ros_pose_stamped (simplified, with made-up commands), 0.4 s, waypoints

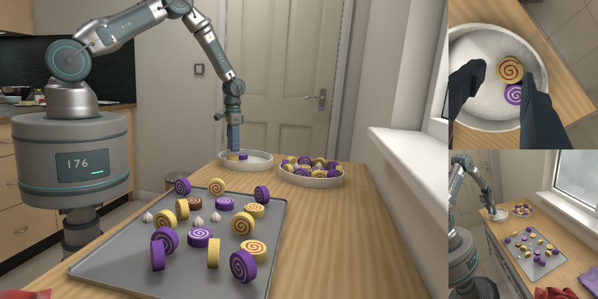R 116 583 61, 0 0 -100, -93 37 0, 56. Base. Camera 1081 -135 335, -79 56 -23, 57 82 3
pose: {position: {x: 0.1163, y: 0.5833, z: 0.0614}, orientation: {x: -0.559, y: 0.829, z: 0.000, w: 0.000}}
gripper: {position: 0.0563}
base: {forward: 0.0000, left: 0.0000, turn_left: 0.000}

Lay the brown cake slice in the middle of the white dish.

pose: {position: {x: 0.1530, y: 0.5376, z: 0.0879}, orientation: {x: -0.601, y: 0.799, z: 0.000, w: 0.000}}
base: {forward: 0.0001, left: -0.0001, turn_left: 0.000}
